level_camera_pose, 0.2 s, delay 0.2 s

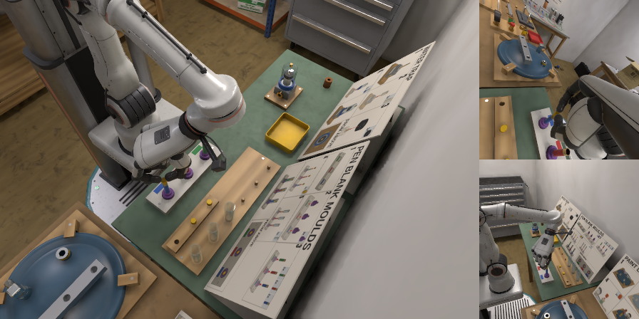R -153 701 366, -6 100 0, -98 -5 -17, 0, tips 24 51 155, 27 79 158, 10 64 89, -14 61 79, -31 59 73. Camera 802, 5 85 52, 100 -6 0
R462675341494600500402495483000t500500500i500500500m500500500r500500500l500500500

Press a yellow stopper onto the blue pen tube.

R462679342495600500402495483000t502513494i501487493l501500501
